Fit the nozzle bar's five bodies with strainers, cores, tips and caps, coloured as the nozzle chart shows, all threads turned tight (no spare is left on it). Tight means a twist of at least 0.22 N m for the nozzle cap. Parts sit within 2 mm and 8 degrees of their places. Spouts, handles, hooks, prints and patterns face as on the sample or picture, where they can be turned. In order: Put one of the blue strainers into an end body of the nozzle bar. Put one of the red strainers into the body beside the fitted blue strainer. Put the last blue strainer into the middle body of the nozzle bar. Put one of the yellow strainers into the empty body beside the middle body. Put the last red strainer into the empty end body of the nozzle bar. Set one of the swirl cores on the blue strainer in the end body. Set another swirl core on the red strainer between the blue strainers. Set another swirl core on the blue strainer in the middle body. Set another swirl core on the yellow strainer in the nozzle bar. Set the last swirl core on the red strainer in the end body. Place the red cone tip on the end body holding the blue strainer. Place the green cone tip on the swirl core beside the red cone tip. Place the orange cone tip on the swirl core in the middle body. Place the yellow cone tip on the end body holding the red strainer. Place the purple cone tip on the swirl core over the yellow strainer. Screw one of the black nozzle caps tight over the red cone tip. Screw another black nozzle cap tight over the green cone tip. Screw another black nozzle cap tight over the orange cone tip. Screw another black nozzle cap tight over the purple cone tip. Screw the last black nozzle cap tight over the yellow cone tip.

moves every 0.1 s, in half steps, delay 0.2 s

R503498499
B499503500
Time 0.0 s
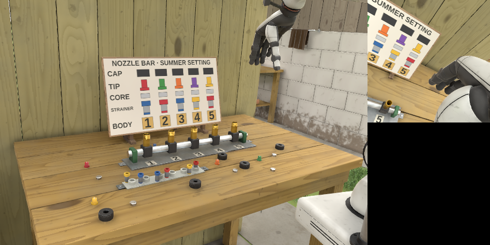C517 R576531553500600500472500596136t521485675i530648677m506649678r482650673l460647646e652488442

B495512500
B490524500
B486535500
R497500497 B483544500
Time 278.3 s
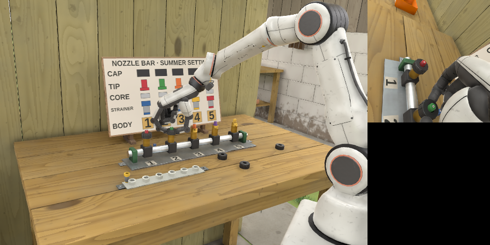C517 R493598533498600499401498517014t523540654i525591656m509561593r486558583l470558575e587495457

R503498497504550500500
R503498497503542499500m500502498r499502498l500501499
R502498496502536501500t501506498i501494498r499501499
R501498498502524501500t500502499i500498499m500501500r500501500
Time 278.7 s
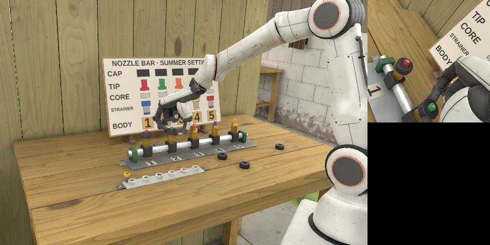C517 R494598533498600501413498549015t523541654i525591656m509562590r486559581l469559573e589492451

R501498498503510499500t500499500i500501500m500498501r501499501l500499501
R501498498t500499500i500501500
Rt500498500i500502500m500499501
R501498498500488500500t500498500i500502500
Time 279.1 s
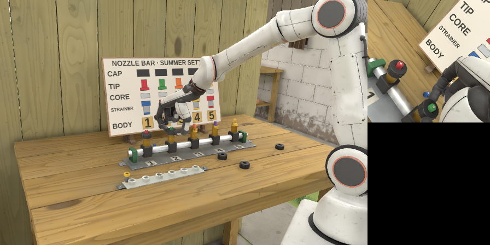C517 R494598533498600502420498560017t523539654i524592656m509563590r486559580l469559573e590492448

R503498499500474500500t500497500i499503500
R502500501500464500500t500498500m500500502r500500501l501500501
R500500500499458502500t501499500m500499507r499499503l500500504
R500498500499452502500i500501500m500500509r499499508l501498507
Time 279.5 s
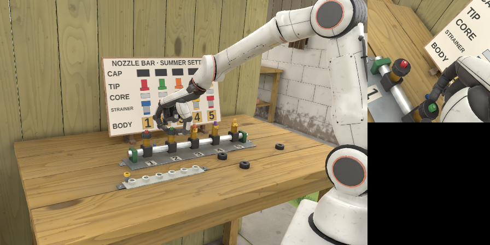C517 R494598532499600502413498550021t523537654i524595656m509562591r487559581l468559573e590492449

R500496500499446502500t501503500i500499500m500500512r499500510l501497510
R500498500497438501500t501507500i501495500r500499509
R500500500497428501500t501506500
R502500501497442501500t500499500i501495500m500500502
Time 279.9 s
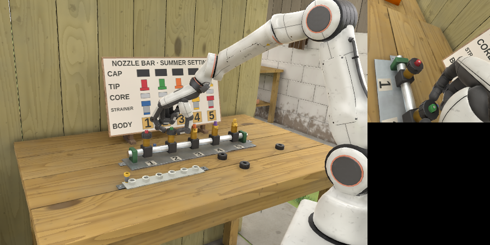C517 R493598532498600502401498513020t524537654i524595656m509562602r486558590l469556582e587494455

R501498503497472501500i499500500r500500501
R500498500t499501499i500497499m500500499r500501499l501500499
R503500499498498499500t500506498i501495498m500500496r500500496l501501496
Rt500509498i501492497m500499495
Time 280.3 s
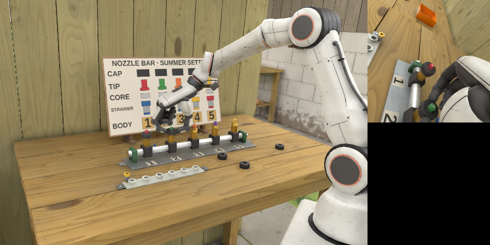C517 R493598532497600501402497480018t524538655i524592657m509561605r486557593l469556584e583499464

Ri501493497m500500495r500500496l501501496
Rt501508498i501492497m500500495r500500496l501501497
R501498498500522500500t501514495i502486494m500500495r500500496l500501497
R503498499500554500500t502519492i503481491m500500496r500501496l500501497
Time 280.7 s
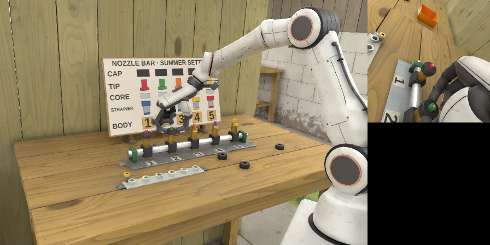C517 R493598532497600500402497480015t524540654i525591656m509561599r486557588l470557579e583499465

R503498497500568500500t502520492m500500496r500501496l500501497
R503498497502564501500i504481491m500500496r500501496l500501497
R503498497502558501500m500500496r499501496l500501497
R503498497503550499500t504520492m500501497l500501497
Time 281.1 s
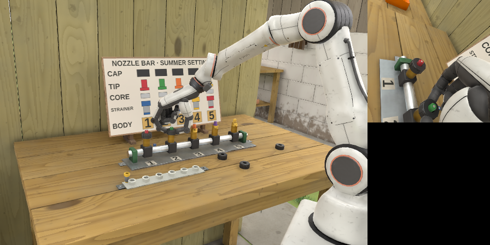C517 R493598533498600500403498523013t523541654i525590656m509561593r486558583l470558575e587494455

R503498497503544499500
R503498497502538501500m500502498r500502499
R502498496502532501500
R501498498503530499500
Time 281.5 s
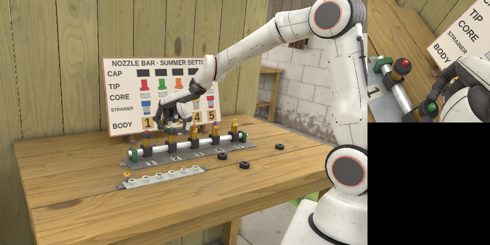C517 R494598533498600501416497555014t523541654i526590656m509563590r486559580l469559573e590492449

R501498498503530499500r499502499
R501498498503530499500
R501498498500530500500
R501498498500530500500
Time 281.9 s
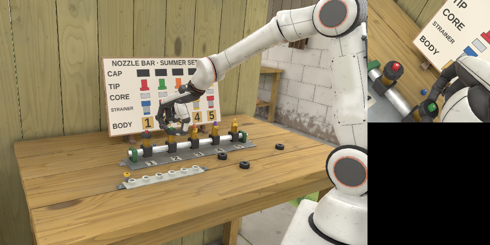C517 R494598532498600502429497570014t523541654i526590656m509564589r486561580l469559572e590491447

R501498498501530498500
R499498497503530499500
R501498498503530499500
R501498498501530498500
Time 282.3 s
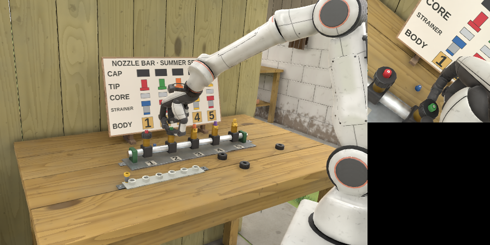C517 R494598532498600502449497586014t522541654i526590656m509564589r485561579l469559572e589491445

R501498498501530498500
R500496500500532500500t507520492i502481491
R500496500500532500500
R501496498501530498500
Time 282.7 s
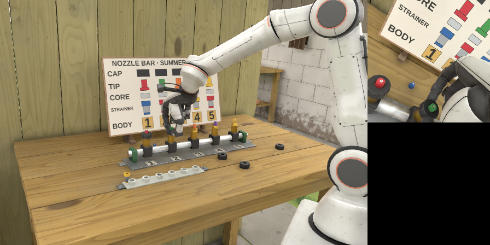C517 R494598532499600502469497595014t522541654i526590656m509564589r485561579l469559572e586492445

R501498498501530498500
R501498498501532498500
R501498498501532498500
R501498498500526500500
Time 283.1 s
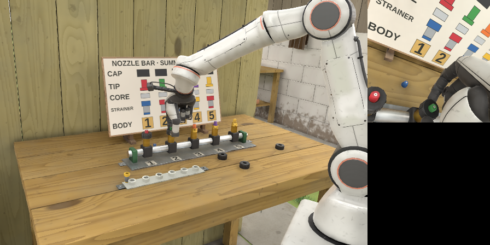C517 R494598532500600503488497599014t522541654i525590656m509564589r485561579l469559572e583493445

R501498498500518500500
R503498499501514498500
R503498499500514500500
R501498498498512499500
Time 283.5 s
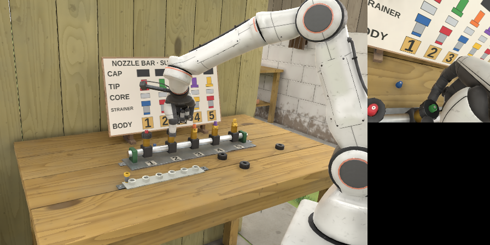C517 R494598532500600503505497600014t522542654i525590656m509564589r485561579l469559572e579494447

R501498498498512499500
R503498499500498500500t509520492
hold
hold
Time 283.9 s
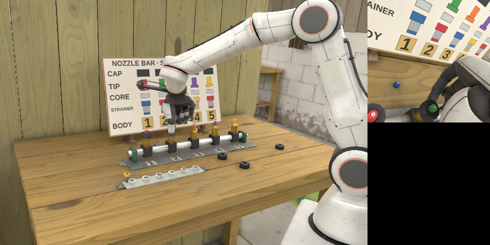C517 R494598532500600503508497600014t522542654i525590656m509564589r485561579l469559572e578495447

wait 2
Rt506515494i502486494
R501496498t502505498i500495498
Rt500499500i500501500
Rt500499500i500501500
R503496499t500498500i500502500
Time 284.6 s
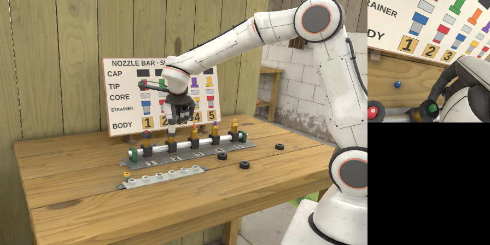C517 R494598532500600503507497600015t522541654i525590656m509564589r485561579l469559572e578495447

Rt500498500i500502500
Rt500494500i499506499m500499502r500499502l500499502
Rt501492500i499508499m500499508r500500505l500500504
Rt501495500m500497510r500498505l501497507
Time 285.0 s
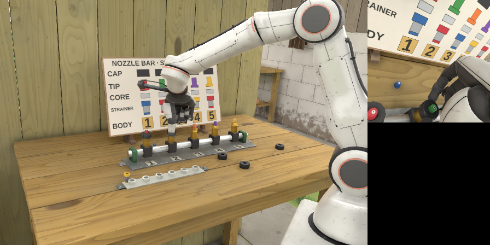C517 R494598532500600503507497600020t522537654i525594657m509563589r485561580l469559573e578495447

Ri499503500m500498510r500497509l501498504
R503496499m500500508l502496505
R503478499m500501506r500501505l501498504
R504456500r500500503
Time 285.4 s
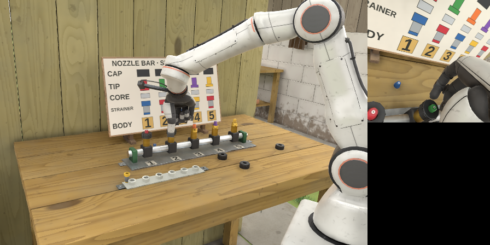C517 R494598532500600503508497600027t523532654i524601656m509561600r486558588l469557579e578495447

R519442495500492500500r500500503l501500502
R539446490500482500500l501500502
R556466487499472502500
R565490484499466502500l500501502
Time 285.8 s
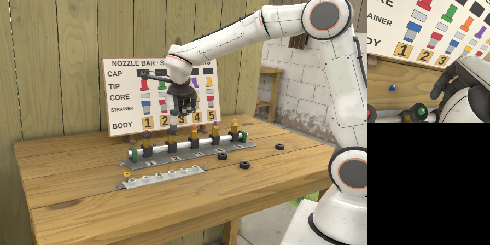C517 R498588531500600503501497600028t523532655i523601656m509562605r486558593l470555583e586492443

R571502482500464500500l500501501
R571502482500464500500
R571500482500466500500
R571502482498466499500
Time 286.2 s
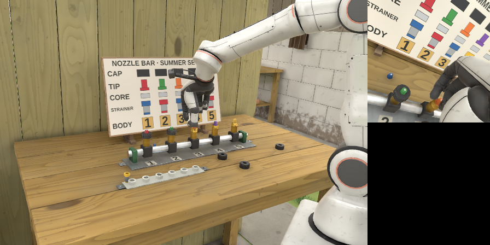C517 R510587527499600503477497597028t523532655i523601656m509562605r486558593l470555585e599488436

R564506484498468499500
R558510486498470499500
R554514486498472499500
R549516486498474499500
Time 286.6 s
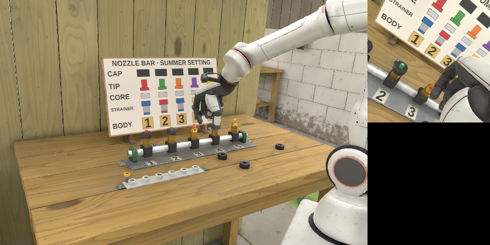C517 R526588523498600503451497587028t523532655i523601656m509562605r486558593l470556585e613488424

R547520487500476500500
R544522488500476500500
R546524489498476499500
R543522490498476499500
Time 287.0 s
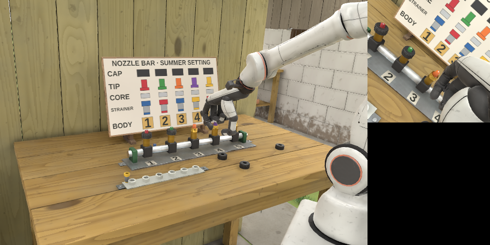C517 R537593521498600503435497576028t523532655i523601656m509562605r486558593l470556585e616488418

R544524488498476499500
R549526488498474499500
R553528488500472500500
R556530487500470500500
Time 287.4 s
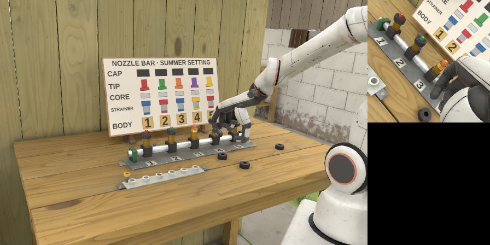C517 R545597518498600501424498565028t523532655i523601656m509562605r486558593l470556585e615489416

R556530487500470500500
R549526488498474499500
R536520492499480497500
R519510495
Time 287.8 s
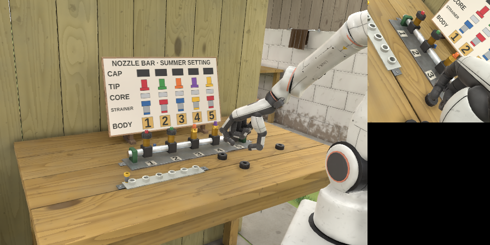C517 R558604515496600501411496545028t523532655i523601656m509562605r486558593l470556585e611488417

R507504499499496497500
hold
hold
hold
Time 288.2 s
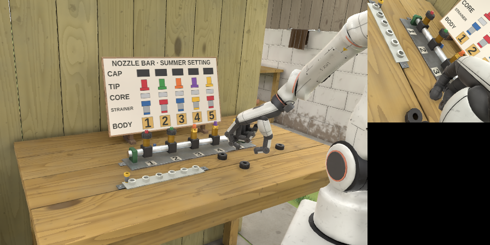C517 R561605514497600501409497541028t523532655i523601656m509562605r486558593l470556585e610488418

hold
R500500500
R498500499
hold
R500500500
hold
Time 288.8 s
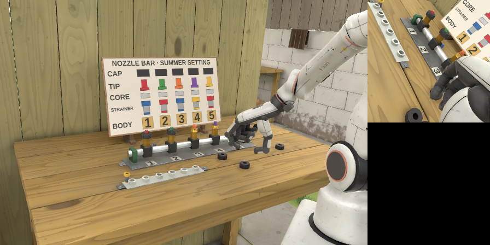C517 R561605514498600501409497541028t523532655i523601656m509562605r486558593l470556585e610488418

hold
R498514499
R498528499500498500500
R498540499
R498544499
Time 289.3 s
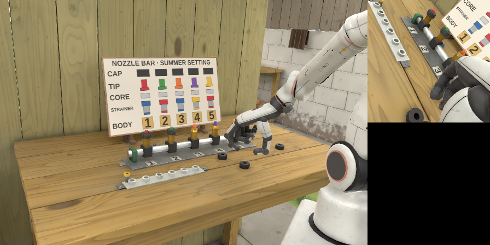C517 R560608514498600501409498541028t523532655i523601656m509562605r486558593l470556585e610488419

R498542499
R500534500t501505500i500498500
R501526498t501507500i500495500
R501518498
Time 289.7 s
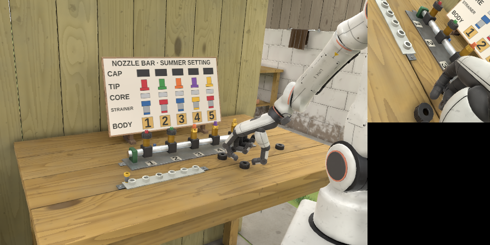C517 R560617514498600501408498540028t523532655i523601656m509562605r486558593l470556585e609487426

R500510500t501504500i501496500
Ri500496500
Ri500496500
Rt500502500i500496500
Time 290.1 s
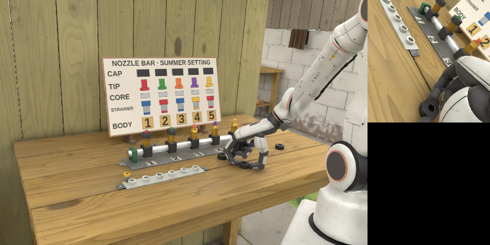C517 R560620514498600501408498540017t524540655i524595656m509562605r486558593l470556585e608487430

Rt500498500i500500501
Rt500501499i501498499m500500499r500500499l500500499
Rt500505498i501494498m500500496r500500496l501500496
Rt501509497i502490496m500500495
R500496500m500500495r500500496l501501496
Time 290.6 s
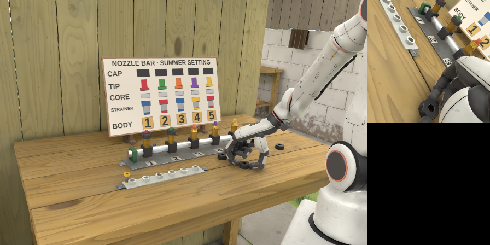C517 R560620514498600501408498540017t524539655i524593657m509562605r486558593l470556585e608487430

R500478500t501509497i501492497m500500495r500500496l501501496
R497458503m500500496r500501496
R481442514m500500496r500501496l501501497
R461434525498504499500m500500496r500501496l500501497
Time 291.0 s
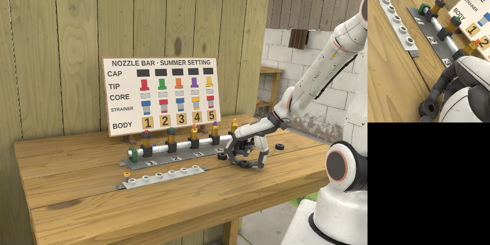C517 R560617514498600501408497540014t524541654i525591656m509562598r486557587l470557579e609487426

R448432536498506499500
R441432540500506500500m500500496r500501496l500501497
R438432543502506501500
R438432543501506503500m500501497r499501497l500501498
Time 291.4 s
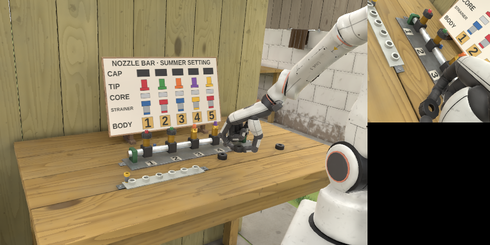C517 R551603521498600501410498543014t524541654i525591656m509562593r486558583l470558575e609488425

R438434543499508502500
R438434543499508502500m500502498r499502498l500501499
R438434543502506501500
R438440543504506502500
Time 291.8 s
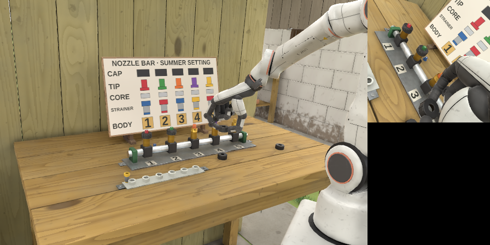C517 R539590529498600501412498547014t524541654i525591656m509563590r486559580l469559573e608487429

R435464546501508503500
R435492544501508503500
R445510537501506503500
R463512526
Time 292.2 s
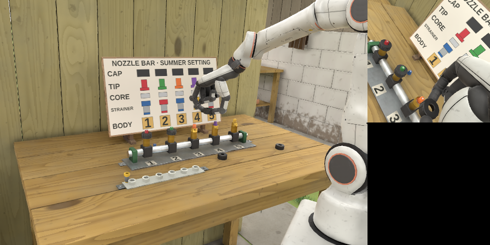C517 R525578539499600501414498551015t524541654i525591656m509564589r485560579l469560572e604488438

R484506513504502502500
R497502503
hold
R503500499
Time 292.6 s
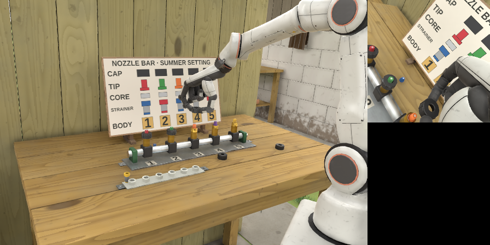C517 R516580546499600501416498554015t524541654i525591656m509564589r485560579l469560572e599490445

hold
hold
R502498496
hold
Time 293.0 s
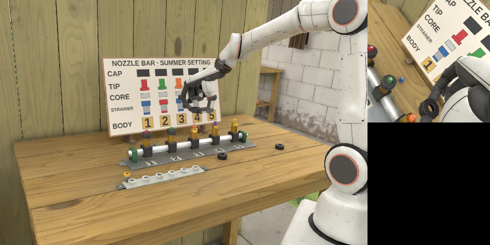C517 R516580546498600502416497554015t524541654i525591656m509564589r485560579l469560572e599489445

hold
R503498499
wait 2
R501510498
R499524497
R496532498
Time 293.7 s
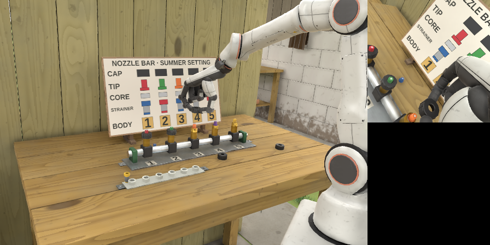C517 R516580545498600502416497554015t524541654i525591656m509564589r485560579l469560572e599489445

R498532499
R499534497
R501534498
R500530500
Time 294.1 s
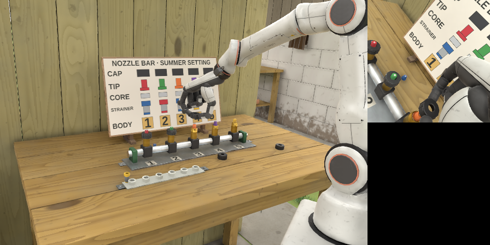C517 R515588545498600502416498554015t524541654i525591656m509564589r485560579l469560572e597490447

R503526499
R503522499
R501516498
R500512500
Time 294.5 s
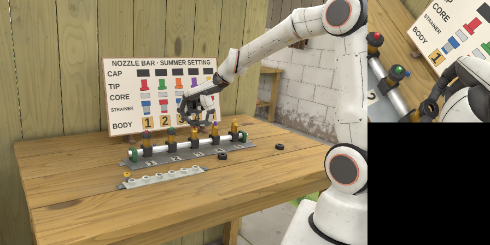C517 R515594545498600502416498554015t524541654i525591656m509564589r485560579l469560572e596491449

R501510498
hold
R501500498
hold
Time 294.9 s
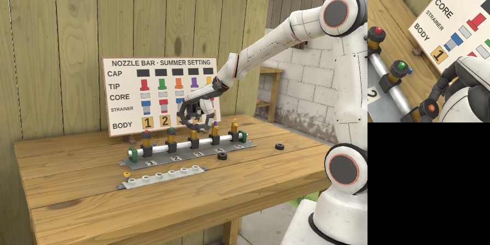C517 R515597545498600502416497554015t524541654i525591656m509564589r485560579l469560572e596491450

hold
R501498498500516500500
R503498499500534500500
R501496498500538500500
R501496498500534500500
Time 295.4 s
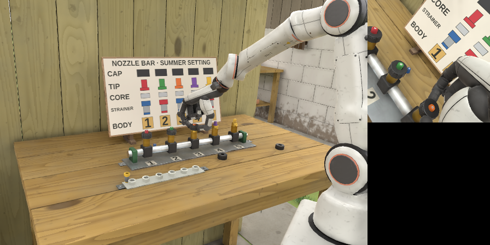C517 R515597545498600501421498561015t524541654i525591656m509564589r485560579l469560572e596491449

R501498498502534501500
R500498500503534499500
R500496500501532498500
R500496500501534498500
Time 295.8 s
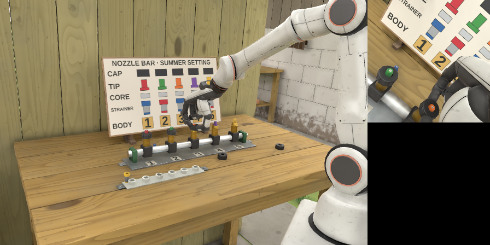C517 R515597545498600502440497580015t524541654i525591656m509564589r485560579l469560572e596490445

R501498498503536499500
R501498498503540499500
R500498500500548500500
R500498500500560500500
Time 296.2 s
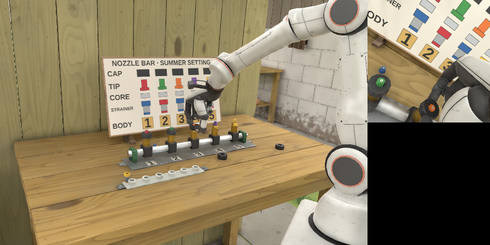C517 R515597545498600502462497593015t524541654i525591656m509564589r485560579l469560572e596490444

R499496497501570498500
R499496497502578496500
R498498499501586498500
R498498499501592498500
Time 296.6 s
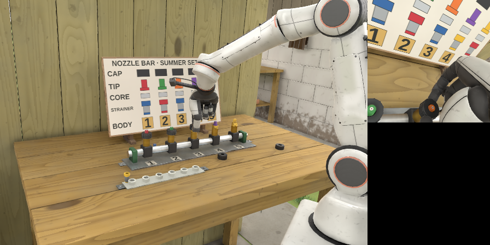C517 R515597544499600502517498599015t524541654i525591656m509564589r485560579l469560572e587492447

R499496497499592497500
R498496499499590497500
R498498499499590497500
R499498497498574499500t501504499i501496499
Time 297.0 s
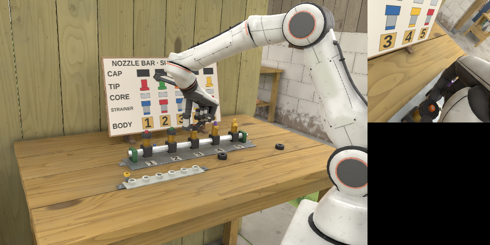C517 R515597544501600503576497565015t524541654i525591656m509564589r485560579l469560572e571501457

R500498500498540499500t500501500i500499500
Rt500499500i500501500
Rt500498500i500502500
R501498498498482499500i500502499
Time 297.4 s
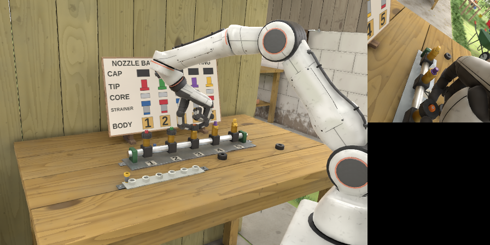C517 R515597544503600502593497536017t523540655i524592657m509564589r485561579l469560572e563508464

R502498501500448500500t500497500i499502500
R504496502500420500500i499502500
R504496500499412502500i500502500m500499502r500499501l500499501
R503496499501410503500m500499508r500500505l501497504
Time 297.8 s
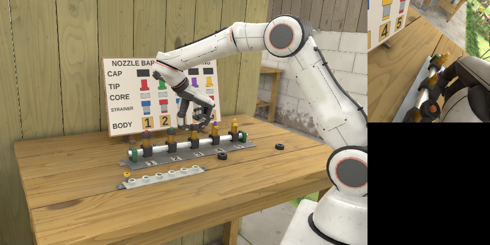C517 R515597545503600501576497565021t523537654i524594656m509564589r485561579l469560572e570502458

R502496501501408503500i500501500m500497511r500498505l502496506
R502496501501410503500t501500500m500498511r500498510l501498507
R502496501503418503500m500500508r500500506
R503496499503426503500m500501505r500500505l500500503
